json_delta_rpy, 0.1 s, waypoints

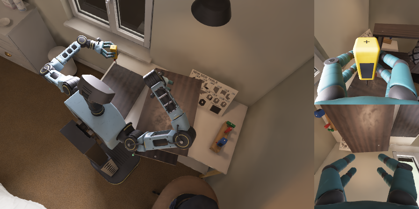R 403 -149 1459, 51 0 -86, -22 97 -13, 50, tips 19 -33 131, 19 33 131, -19 34 131, -19 -33 131. L 476 342 1239, 54 -79 -28, -83 -56 -1, 34, tips 19 25 130, 19 -25 130, -19 -25 130, -19 26 131. Base. Camera -105 -422 2448, 36 20 -91, 64 -76 8

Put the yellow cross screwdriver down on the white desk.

{"right": {"position": {"x": -0.1, "y": 0.4, "z": 0.0}, "rotation": {"roll": 0.1, "pitch": 0.2, "yaw": -0.6}, "thumb": {"thumb_x": -0.1, "thumb_y": 0.1, "thumb_z": -0.2}, "index": {"index_x": 0.0, "index_y": -0.1, "index_z": 0.1}, "middle": {"middle_x": 0.0, "middle_y": -0.3, "middle_z": 0.0}, "ring": {"ring_x": 0.0, "ring_y": -0.5, "ring_z": 0.0}}, "left": {"position": {"x": -0.6, "y": -0.8, "z": 1.0}, "rotation": {"roll": 0.0, "pitch": 0.1, "yaw": -0.2}, "grip": 0.18, "thumb": {"thumb_x": -0.5, "thumb_y": -39.6, "thumb_z": -22.6}, "index": {"index_x": 0.0, "index_y": 53.3, "index_z": -42.1}, "middle": {"middle_x": 0.0, "middle_y": 52.9, "middle_z": -40.9}, "ring": {"ring_x": 0.0, "ring_y": -54.2, "ring_z": -41.3}}, "base": {"forward": 15.8, "left": 41.4, "turn_left": -13.8}}
